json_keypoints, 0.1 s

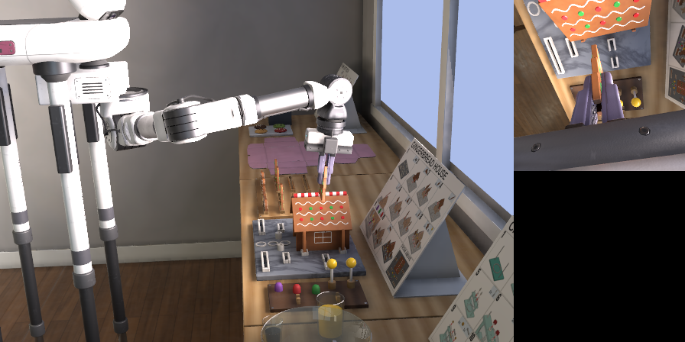R 757 -218 1029, -12 0 -99, 99 3 -12, 7. Base. Camera 589 -1731 1529, 0 95 -30, 100 -1 -4
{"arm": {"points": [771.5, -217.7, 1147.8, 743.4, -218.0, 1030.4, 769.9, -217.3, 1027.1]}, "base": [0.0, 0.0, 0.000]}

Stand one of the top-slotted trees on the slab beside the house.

{"arm": {"points": [779.4, -248.0, 1107.7, 752.2, -249.0, 990.2, 775.8, -248.4, 987.2]}, "base": [0.0, 0.1, 0.000]}
